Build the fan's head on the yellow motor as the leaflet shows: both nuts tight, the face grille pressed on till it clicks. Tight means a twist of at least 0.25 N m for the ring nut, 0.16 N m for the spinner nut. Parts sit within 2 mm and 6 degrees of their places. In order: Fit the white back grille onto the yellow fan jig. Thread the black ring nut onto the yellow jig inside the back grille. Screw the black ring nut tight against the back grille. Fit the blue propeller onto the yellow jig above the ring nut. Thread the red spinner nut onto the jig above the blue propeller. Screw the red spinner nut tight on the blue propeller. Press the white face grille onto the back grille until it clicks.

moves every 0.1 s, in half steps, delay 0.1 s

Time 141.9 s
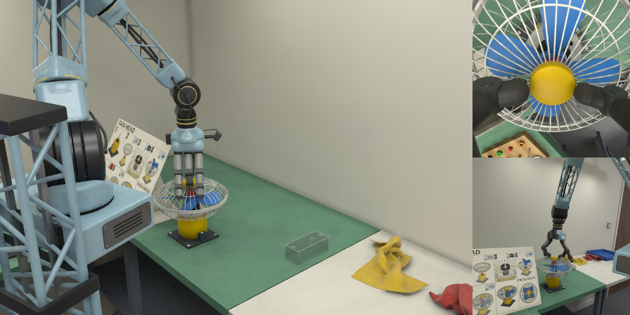C521 R461655608500600501508501400044t500466659i530606671m500533661r470610669e392499577

Ri500512491
Ri500506495r500505496
Ri500505496
R499496498i500505496r500505496
R499472498i500505496r500505496
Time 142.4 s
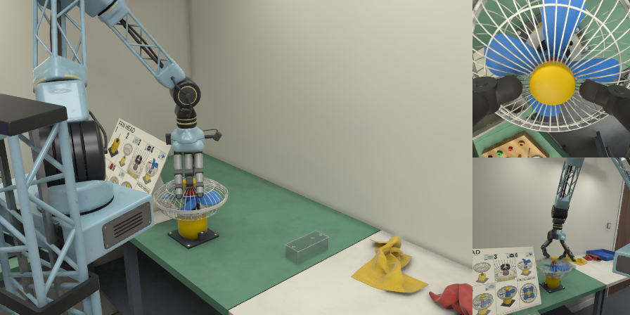C521 R461655608500600501508501400056t500459665i530621661m500539666r470616665e392499577

R499442496r500505496
R491418479i500502498r500505496
R483410463r500505495e467446411
R476422450r500504496
R473440444r500505496
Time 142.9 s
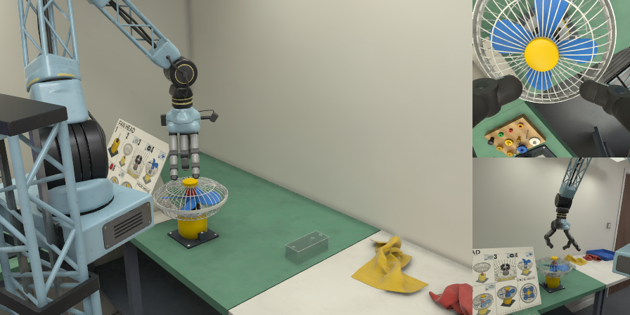C521 R459637603500600502508502400056t500459664i530624657m500539666r470621661e387489562

R476456448r500505496
R478468453
R484482467
R493492485
hold
